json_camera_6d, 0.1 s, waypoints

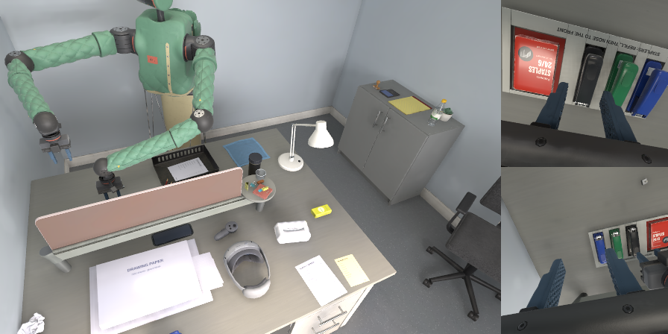R -875 -36 1445, -7 73 68, 91 -23 34, 52. L -686 162 1557, -5 77 63, -91 23 -35, 42. Base. Camera 1345, 7 -73 -68
{"right": {"position": [-0.875, -0.036, 1.445], "rotation": [-0.406, -0.640, 0.652, 0.911, -0.228, 0.343], "gripper": 0.052}, "left": {"position": [-0.686, 0.162, 1.557], "rotation": [0.411, 0.595, -0.691, -0.910, 0.226, -0.347], "gripper": 0.042}, "base": [0.000, 0.000, 0.000]}

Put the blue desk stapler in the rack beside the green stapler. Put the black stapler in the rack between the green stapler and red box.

{"right": {"position": [-0.875, -0.036, 1.445], "rotation": [-0.405, -0.641, 0.652, 0.911, -0.223, 0.347], "gripper": 0.052}, "left": {"position": [-0.649, 0.090, 1.505], "rotation": [0.412, 0.446, -0.795, -0.911, 0.231, -0.343], "gripper": 0.080}, "base": [0.000, 0.000, 0.000]}
